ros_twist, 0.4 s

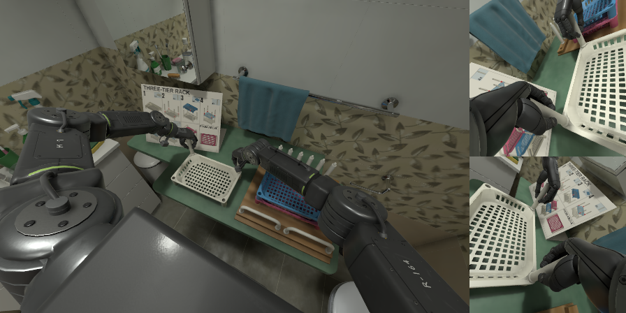R 499 223 107, -1 -1 -100, 49 87 -1, 9, tips 13 28 104, 20 48 104, 5 51 104, -8 36 47, -18 35 42. L 485 471 110, 3 0 -100, -81 59 -2, 9, tips 12 -28 104, 20 -49 104, 6 -50 104, -9 -36 47, -18 -35 43. Base. Head 28 52. Camera 113 34 709, 55 30 -78, 48 -88 0

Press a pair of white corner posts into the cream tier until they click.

right_twist: {linear: {x: -0.001, y: -0.003, z: 0.018}, angular: {x: 0.00, y: 0.00, z: 0.00}}
right_gripper: {position: 0.000}
right_thumb: {thumb_x: 0.000, thumb_y: 0.000, thumb_z: 0.000}
right_index: {index_x: -0.001, index_y: -0.005, index_z: -0.003}
right_middle: {middle_x: 0.000, middle_y: 0.005, middle_z: 0.004}
right_ring: {ring_x: 0.000, ring_y: 0.000, ring_z: 0.000}
right_little: {little_x: 0.000, little_y: 0.000, little_z: 0.000}
left_twist: {linear: {x: -0.002, y: -0.001, z: 0.032}, angular: {x: 0.00, y: 0.00, z: 0.00}}
left_gripper: {position: 0.000}
left_thumb: {thumb_x: 0.002, thumb_y: -0.002, thumb_z: -0.002}
left_index: {index_x: 0.000, index_y: 0.000, index_z: 0.000}
left_middle: {middle_x: -0.001, middle_y: 0.003, middle_z: -0.001}
left_ring: {ring_x: 0.000, ring_y: 0.000, ring_z: 0.000}
left_little: {little_x: 0.000, little_y: 0.000, little_z: 0.000}
cmd_vel: {linear: {x: 0.000, y: 0.000}, angular: {z: 0.000}}
head: {pan: 0.00, tilt: 0.00}
